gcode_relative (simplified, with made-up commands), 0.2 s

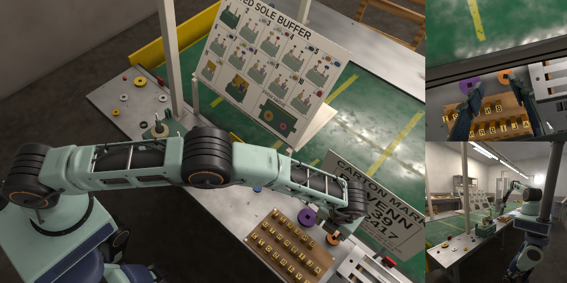R 545 -472 69, 20 1 -98, 4 -100 0, 55. Base. Camera 36 -508 1060, 40 41 -82, 72 -70 0

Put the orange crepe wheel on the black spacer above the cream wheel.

G91 G1 X4.5 Y-18.2 Z-16.2 A0.3 B-0.6 C-1.1 S55.4
